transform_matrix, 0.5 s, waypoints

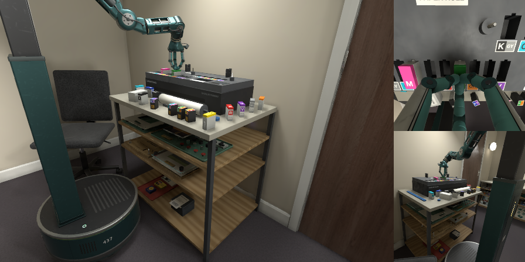R 590 -44 976, 1 0 -100, -40 -92 0, 0, tips 0 -8 151, 8 5 151, -7 4 151. Base. Camera -142 -1149 1107, 59 71 -38, 78 -63 2
matrix: 0.918 -0.396 0.006 0.590 -0.396 -0.918 0.000 -0.044 0.006 -0.002 -1.000 0.976; gripper: 0.000; thumb: 0.000 -0.008 0.151; index: 0.008 0.005 0.151; middle: -0.007 0.004 0.151
base: 0.000 0.000 0.000

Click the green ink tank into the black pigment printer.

matrix: 0.918 -0.397 0.000 0.589 -0.397 -0.918 0.000 -0.044 0.000 0.000 -1.000 0.953; gripper: 0.011; thumb: 0.000 -0.015 0.155; index: 0.011 0.007 0.154; middle: -0.012 0.007 0.154
